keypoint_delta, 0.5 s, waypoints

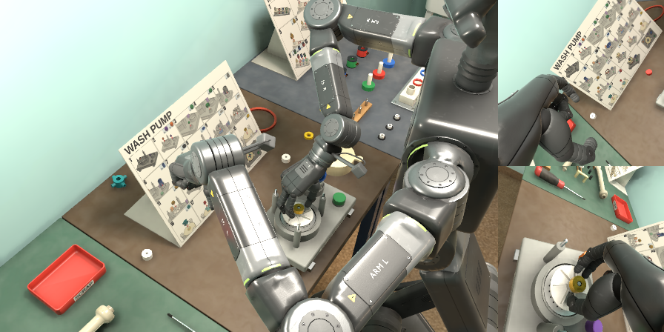R 129 1004 818, 0 100 1, -87 0 -50, 36, tips 15 21 124, 24 72 125, 6 72 125, -10 42 61, -22 40 55. L -84 784 676, 0 100 0, 49 0 -87, 41, tips 15 -8 117, 15 -85 118, 6 -43 74, -10 -40 66, -21 -39 59. Base. Camera 1927, 0 72 69, 100 -1 0

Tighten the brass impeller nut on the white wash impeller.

R499499500475500513525500484t500506500i500496500m500495500r500498506l500499503 L501500498495500504501500496t500500500i500499500m500499499l500500500 B500500500
